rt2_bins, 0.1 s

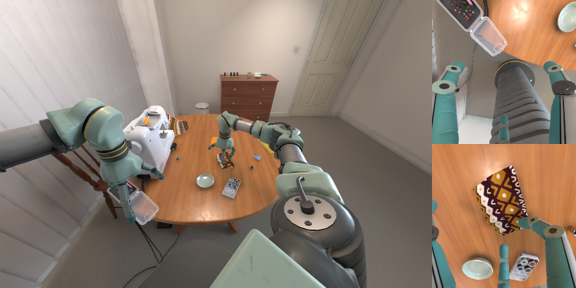R 483 -544 51, 0 0 -100, -100 -8 0, 107, tips 0 -110 128, 33 19 147, -33 19 146. L 444 -87 234, 0 0 -100, 0 -100 0, 142, tips 0 82 147, 71 -41 147, -71 -41 147. Camera 86 -66 612, 56 -58 -60, -72 -70 0

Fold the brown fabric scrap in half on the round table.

0 128 128 128 128 128 128 62 128 128 128 128 128 128 128 128 128 128 128 128 128 128 128 0 128 128 128 128 128 128 128 128 128
